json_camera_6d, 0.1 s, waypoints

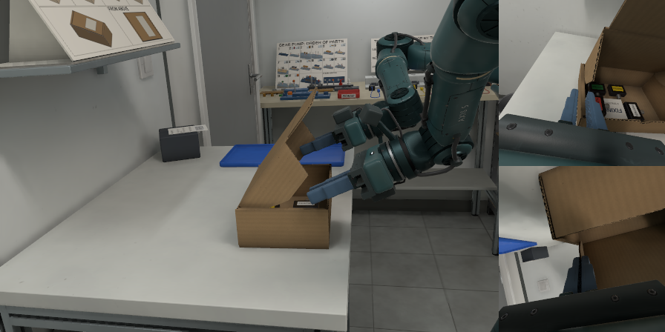R 119 -37 968, -87 37 33, -23 29 -93, 2. L 110 44 754, -84 40 38, 29 -26 92, 14. Base. Camera 387, -8 -95 -31
{"right": {"position": [0.119, -0.037, 0.968], "rotation": [0.435, 0.884, 0.172, -0.225, 0.292, -0.930], "gripper": 0.002}, "left": {"position": [0.110, 0.044, 0.754], "rotation": [-0.467, -0.878, -0.101, 0.290, -0.260, 0.921], "gripper": 0.014}, "base": [0.000, 0.000, 0.000]}

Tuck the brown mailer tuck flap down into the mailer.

{"right": {"position": [0.119, -0.037, 0.968], "rotation": [0.435, 0.884, 0.173, -0.228, 0.294, -0.928], "gripper": 0.000}, "left": {"position": [0.110, 0.034, 0.711], "rotation": [-0.534, -0.835, 0.132, 0.451, -0.149, 0.880], "gripper": 0.054}, "base": [0.000, 0.000, 0.000]}
